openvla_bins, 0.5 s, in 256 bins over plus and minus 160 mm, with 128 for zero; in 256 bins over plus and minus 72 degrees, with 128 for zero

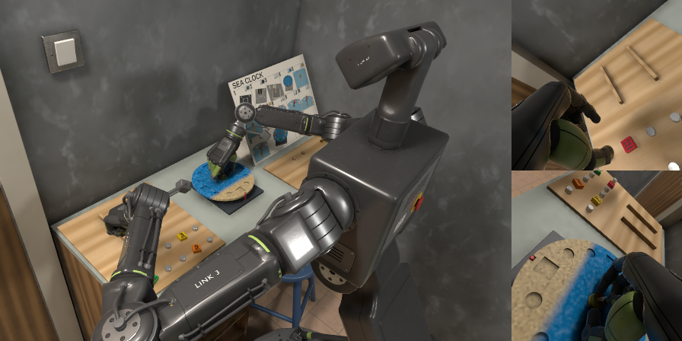R -105 26 1312, -9 79 61, -63 43 -65, 12, tips 17 28 106, 17 66 108, 7 43 73, -10 40 64, -21 39 57. L -292 161 975, -9 78 61, 73 47 -49, 21, tips 15 -22 125, 15 -71 126, 7 -44 74, -10 -40 66, -22 -39 59. Base. Camera 864, 9 -79 -61

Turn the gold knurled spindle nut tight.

127 128 127 137 57 74 31 128 128 128 128 128 128 128 128 128 128 128 128 128 128 130 127 128 128 128 128 128 54 128 128 128 128 128 128 128 128 128 128 128 128 128 128 128 128 128 128
